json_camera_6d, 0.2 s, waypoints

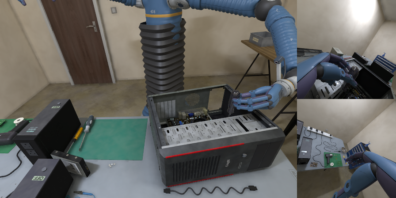R -557 -500 804, 10 83 55, -76 42 -50, 116, tips 15 -27 139, 23 111 142, 6 111 142, -11 112 137. L 328 1 592, -87 16 47, 33 -50 80, 28, tips 15 -19 145, 24 -62 141, 6 -62 142, -10 -36 58. Camera 598, -9 -83 -55
{"right": {"position": [-0.557, -0.500, 0.804], "rotation": [0.644, 0.372, -0.668, -0.759, 0.420, -0.498], "gripper": 0.116, "thumb": [0.015, -0.027, 0.139], "index": [0.023, 0.111, 0.142], "middle": [0.006, 0.111, 0.142], "ring": [-0.011, 0.112, 0.137]}, "left": {"position": [0.328, 0.001, 0.592], "rotation": [-0.362, -0.851, -0.380, 0.335, -0.499, 0.799], "gripper": 0.028, "thumb": [0.015, -0.019, 0.145], "index": [0.024, -0.062, 0.141], "middle": [0.006, -0.062, 0.142], "ring": [-0.010, -0.036, 0.058]}}

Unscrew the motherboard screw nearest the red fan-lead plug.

{"right": {"position": [-0.557, -0.503, 0.805], "rotation": [0.643, 0.371, -0.670, -0.760, 0.420, -0.497], "gripper": 0.116, "thumb": [0.015, -0.027, 0.139], "index": [0.023, 0.111, 0.142], "middle": [0.006, 0.111, 0.142], "ring": [-0.011, 0.111, 0.137]}, "left": {"position": [0.328, 0.000, 0.593], "rotation": [-0.365, -0.850, -0.381, 0.334, -0.501, 0.798], "gripper": 0.013, "thumb": [0.017, -0.038, 0.145], "index": [0.022, -0.052, 0.138], "middle": [0.006, -0.052, 0.137], "ring": [-0.010, -0.036, 0.058]}}
